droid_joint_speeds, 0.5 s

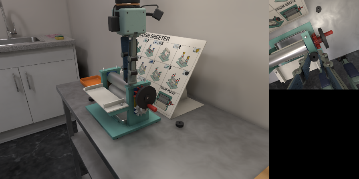R joints 24 23 38 115 -19 48 -147, 452 62 990, 0 1 -100, -14 -99 -1, 24. Torso joints 387. Base. Camera 186 -389 1171, 49 78 -40, 84 -54 -2

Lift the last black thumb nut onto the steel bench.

[0.12, -0.22, -0.10, 0.12, 0.21, 0.01, 0.37, 1.00, 0.000, 0.000, 0.000, 0.000]
